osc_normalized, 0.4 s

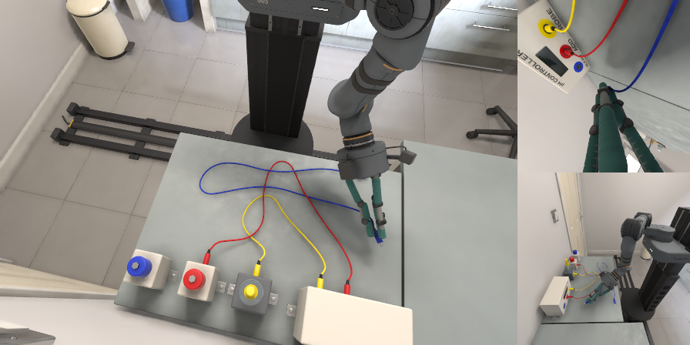R 560 335 82, 72 43 -54, -46 -28 -84, 15. Base. Camera 769 105 722, -41 -9 -91, -22 97 0

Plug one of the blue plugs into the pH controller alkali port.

[0.207, 0.043, -0.014, 0.002, 0.014, -0.435, 1.00, 0.000, 0.000, 0.000]
